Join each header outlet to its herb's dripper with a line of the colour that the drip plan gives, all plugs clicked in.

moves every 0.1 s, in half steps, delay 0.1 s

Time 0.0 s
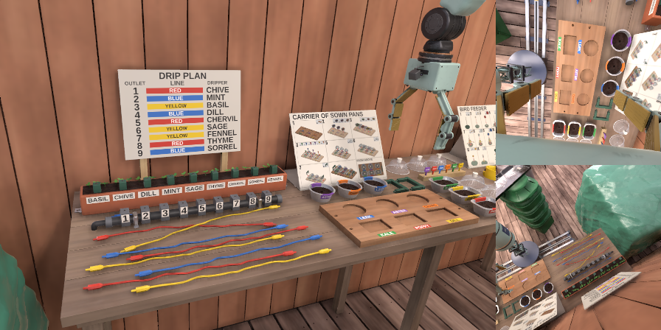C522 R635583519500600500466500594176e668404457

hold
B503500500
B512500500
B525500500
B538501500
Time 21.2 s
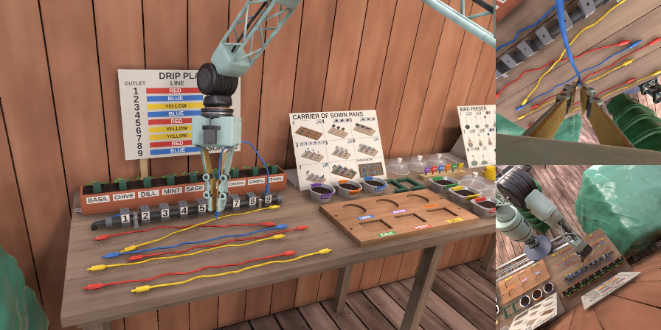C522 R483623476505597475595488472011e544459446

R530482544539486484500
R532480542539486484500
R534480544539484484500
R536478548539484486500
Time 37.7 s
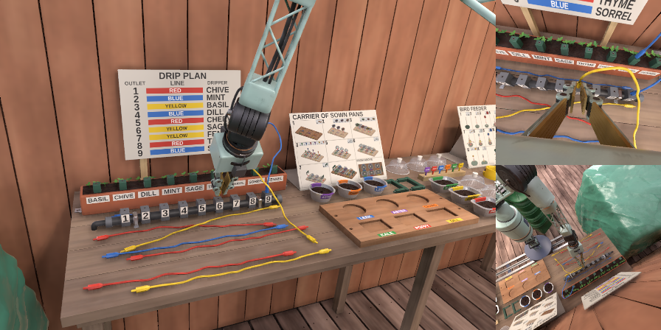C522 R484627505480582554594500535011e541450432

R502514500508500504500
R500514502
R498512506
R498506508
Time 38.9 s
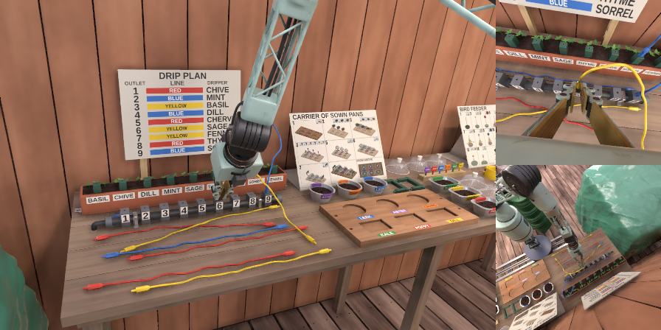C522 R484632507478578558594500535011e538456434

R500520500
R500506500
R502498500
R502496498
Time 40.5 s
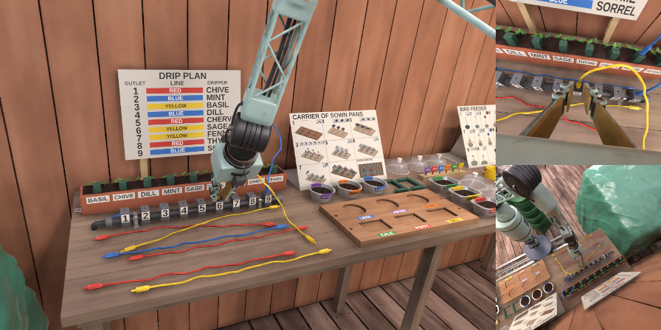C522 R484633506479579557594500535024e538456434

R507474484
R515452473502498498500
R526438469511496489500
R529438473517496479500
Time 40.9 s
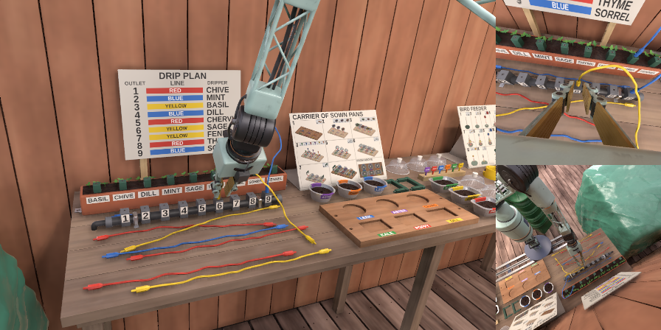C522 R486626503478578558593499536024e540451431

R529448481521498471500
R529458489524500467500
R528468493522502463500
R530468493520504461500
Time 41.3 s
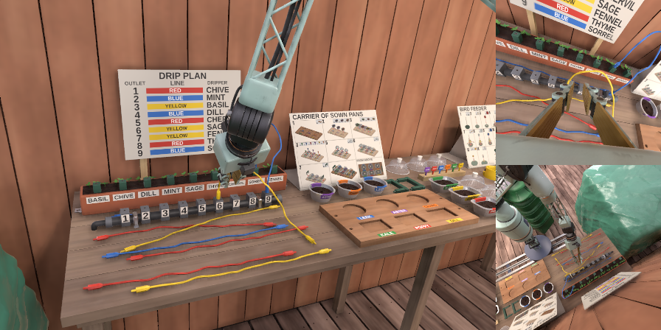C522 R492615499490572568590477537024e539444421

R532470494516508459500
R536474496512510457500
R538482496508512456500
R542490496504514458500
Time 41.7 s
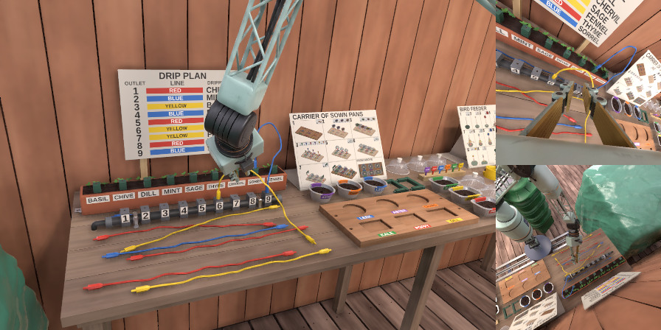C522 R500609498512565575580450531024e534446414

R542498494500516460500
R540504494496518460500
R540510494490518461500
R538516494486520465500
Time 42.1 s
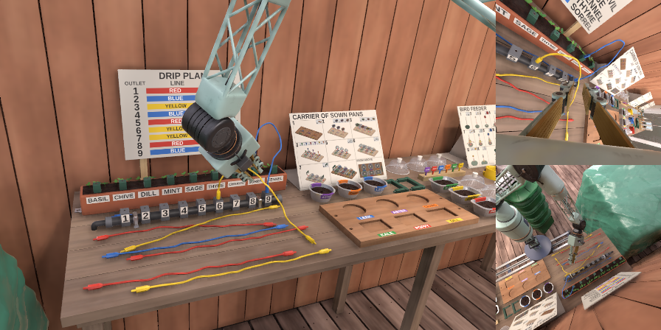C522 R508608497536560571567430526024e529452413

R538516494481520469500
R532518494477520471500
R532520496473522475500
R530520495471522479500
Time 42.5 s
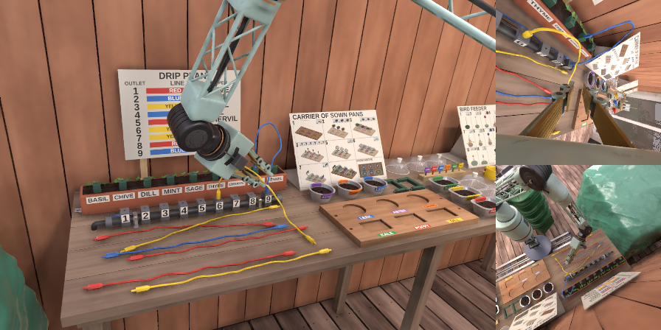C522 R516611495558560556554421529024e526461419

R528520495469520482500
R526520495469520486500
R528520497467520488500
R526520497464520492500
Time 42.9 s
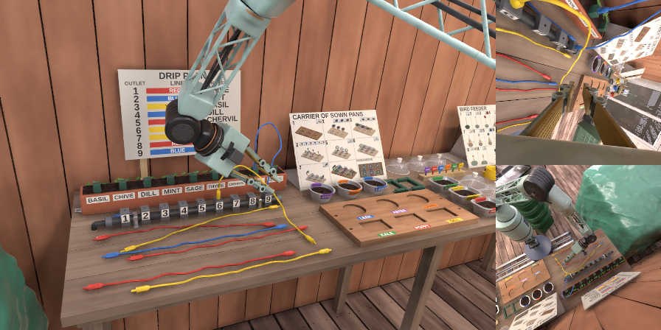C522 R521615494572562533549422539024e526470428

R524520497464518494500
R522520497464518498500
R522520497462518500500
R522518497462516502500
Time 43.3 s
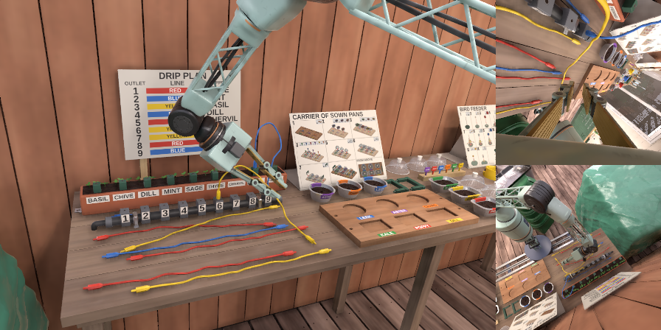C522 R526619493576564507552432552024e529478440

R520518497462516504500
R520518497462516506500
R520518499462516508500
R518518497462514508500
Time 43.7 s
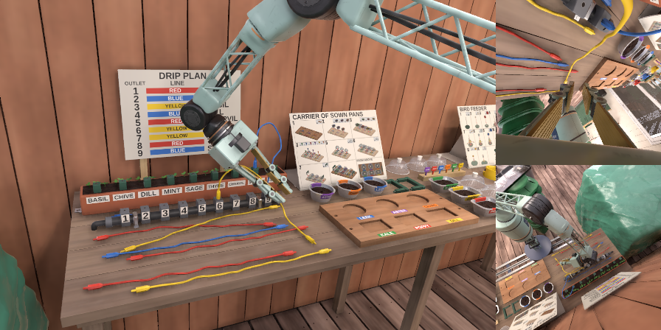C522 R530623493574565482560450563024e534486452

R518518497463514510500
R516518499463514512500
R518518499463514514500
R518522497463514516500
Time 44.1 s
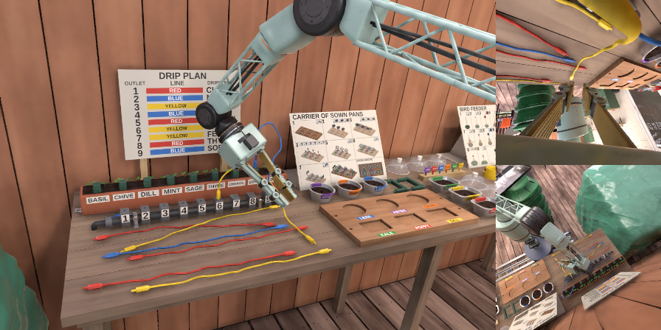C522 R533626492566562459568472567024e541494464

R520526497463514516500
R522530497467514514500
R526538497475512511500
R526538495484508505500
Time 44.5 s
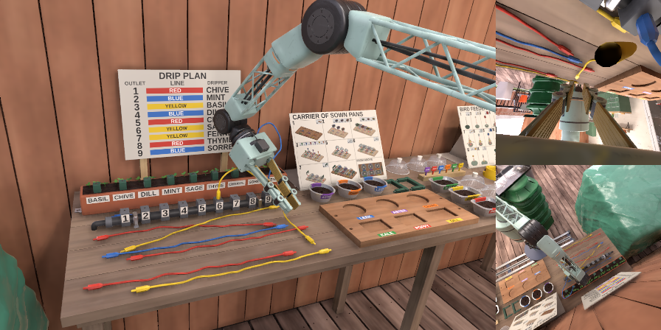C522 R537631491556557439576496565024e548504475

R516524497
hold
R500500500
hold
